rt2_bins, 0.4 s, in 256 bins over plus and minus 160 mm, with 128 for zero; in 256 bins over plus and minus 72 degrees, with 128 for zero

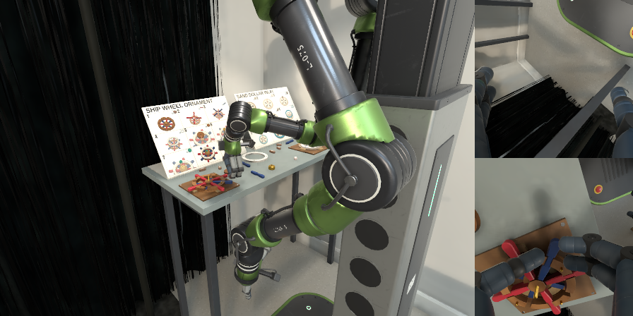R 392 41 839, 1 4 -100, -94 33 0, 16, tips 0 -18 129, 12 13 130, -12 17 131. L 177 138 618, 34 -60 -72, -17 71 -68, 126, tips 0 75 145, 12 -74 147, -12 -74 147. Base. Camera -269 586 1225, 71 -62 -35, -67 -74 -4

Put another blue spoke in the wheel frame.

0 112 72 135 126 129 82 220 128 128 128 128 128 129 128 129 127 128 128 128 128 128 128 0 128 128 128 128 128 128 128 128 128 128 128 128
